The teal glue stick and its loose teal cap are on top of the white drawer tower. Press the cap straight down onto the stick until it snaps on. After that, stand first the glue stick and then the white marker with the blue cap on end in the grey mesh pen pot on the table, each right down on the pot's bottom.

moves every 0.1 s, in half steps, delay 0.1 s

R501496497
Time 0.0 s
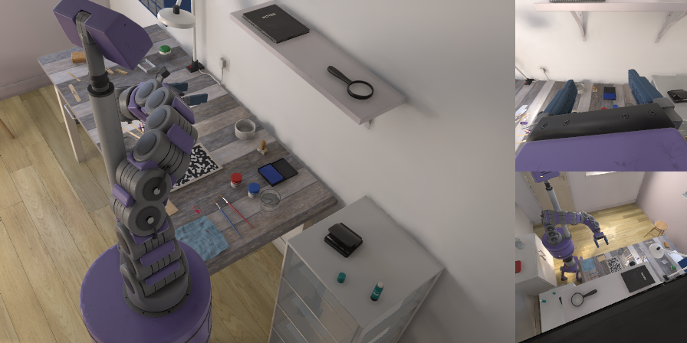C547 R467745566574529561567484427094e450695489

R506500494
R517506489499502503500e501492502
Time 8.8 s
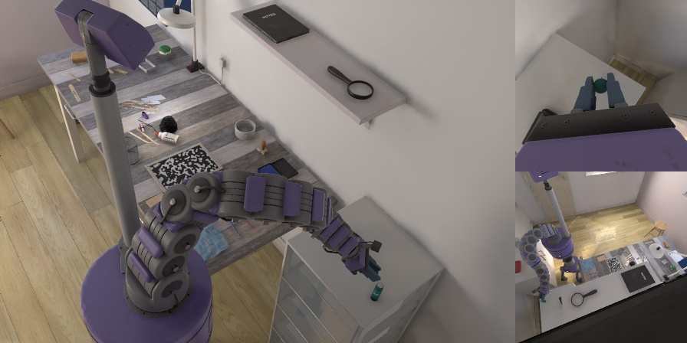C547 R614821445570570485479500402024e544726434

R532498476500500496500
R515498486
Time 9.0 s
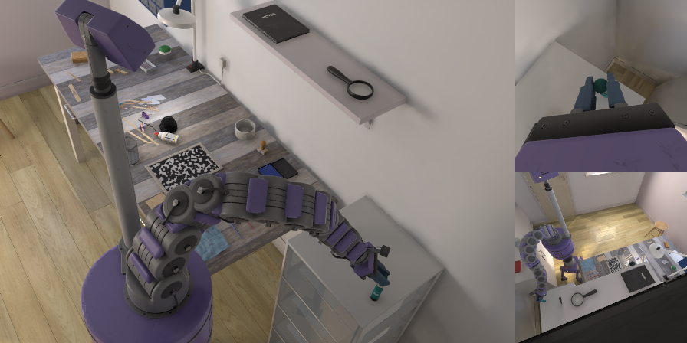C547 R620821442571569485480500402024e547728432

hold
hold
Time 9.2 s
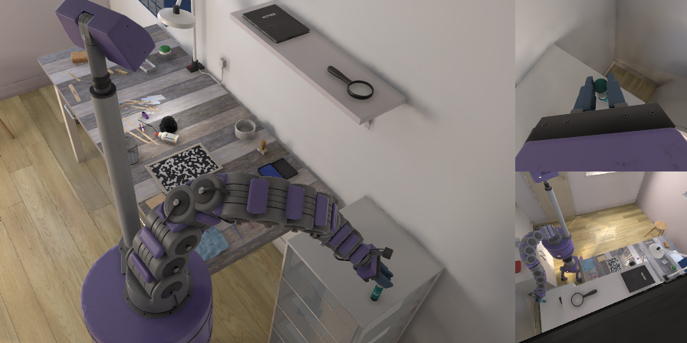C547 R621821441572568485479500402024e547729432

hold
R491500501500500496500
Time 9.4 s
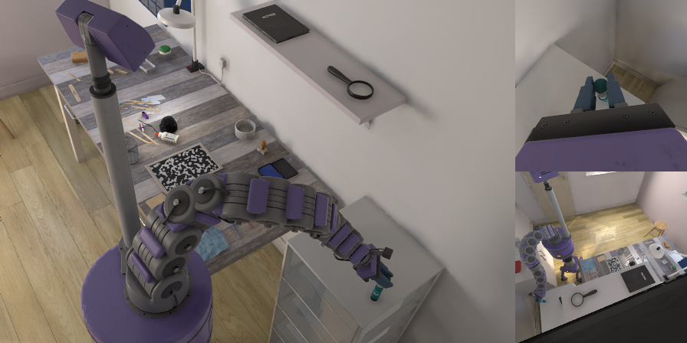C547 R621821441572568485479500402024e547729432

R486502504499500494500
R485504507497500492500
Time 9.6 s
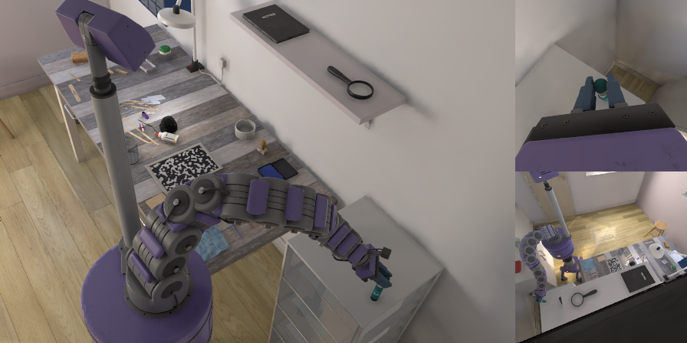C547 R620821441572567485480500402024e547730432

R489506505499502494500
R492512503
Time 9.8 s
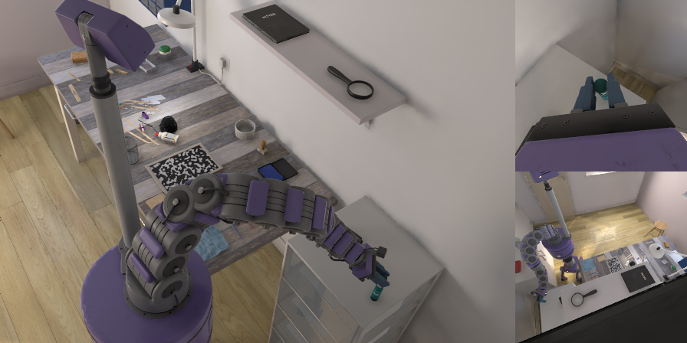C547 R619822443574565484479500402024e546731432

R494512499
R496508498
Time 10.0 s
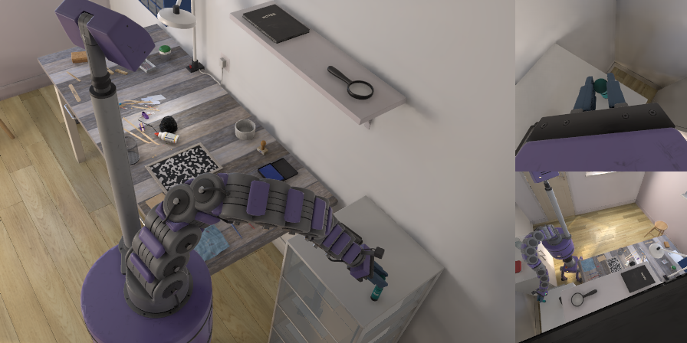C547 R618824443575565484479500402024e546733433

R499504498
R499502498
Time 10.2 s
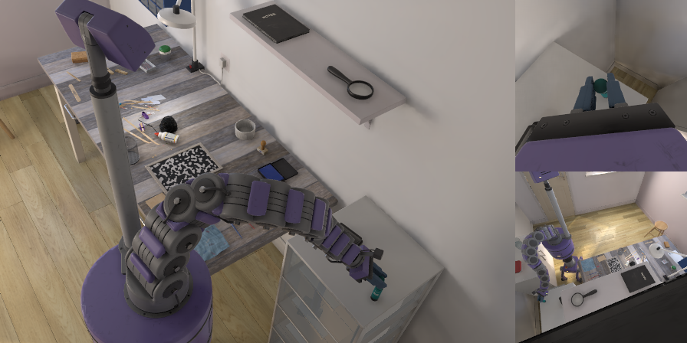C547 R618825443575565484479500402024e546734433

R499502498
R501500497
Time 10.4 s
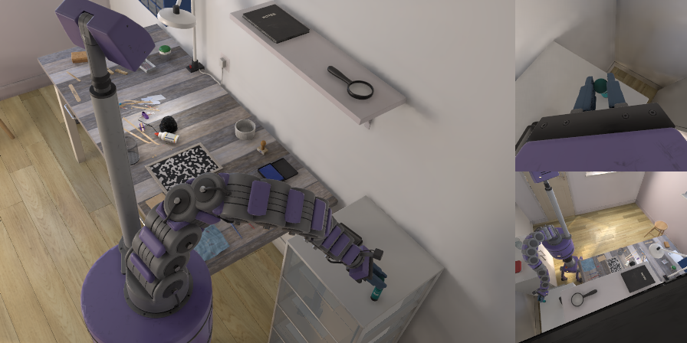C547 R618826443575565484479500402024e546735433

R502500496
R502502496
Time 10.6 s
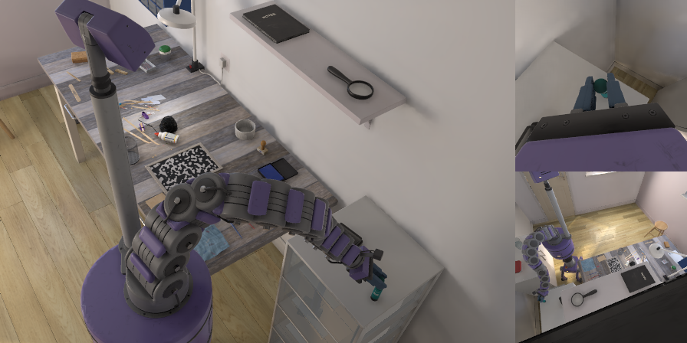C547 R618826443575565484479500402024e546735433

R501502497
R501504497502498503500
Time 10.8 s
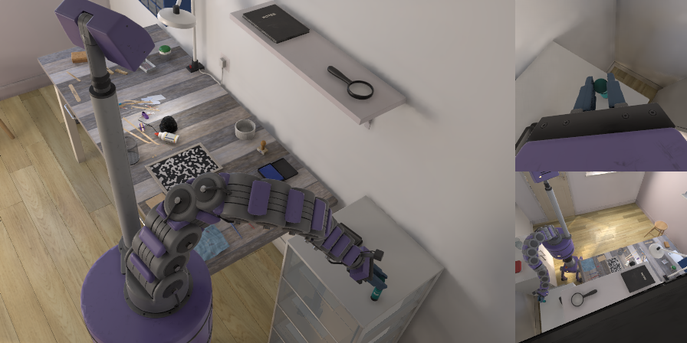C547 R618827443575565484479500402024e546735434

R498502497503498508500
R499502494502500515500
